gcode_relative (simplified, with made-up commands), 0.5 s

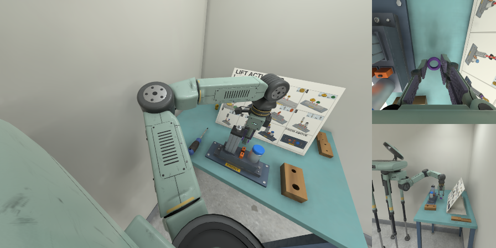R 686 14 55, 0 0 -100, 100 1 0, 30. Base. Camera 226 45 484, 62 40 -68, 54 -84 0

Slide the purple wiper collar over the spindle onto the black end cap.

G91 G1 X-24.1 Y9.6 Z107.3 A0.0 B0.0 C0.0 S0.4
